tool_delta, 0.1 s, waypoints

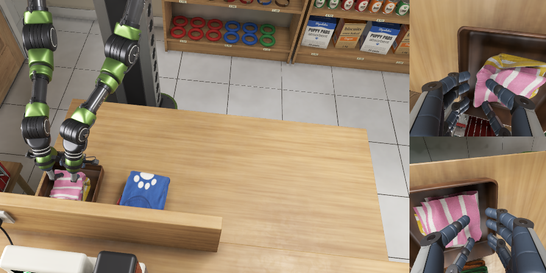R -507 1292 702, 18 97 16, 11 -18 98, 27, tips 0 -23 145, 12 22 146, -12 21 146. L -443 1292 696, -14 97 19, -9 18 -98, 27, tips 0 23 146, 12 -22 146, -12 -22 146. Base. Camera 1356, 3 83 56, 100 -4 0

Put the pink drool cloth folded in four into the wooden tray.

R500505494500500500502t500499500i500501500m500501500 L499495493500500500501t500501500i500499500m500499500 B500501500
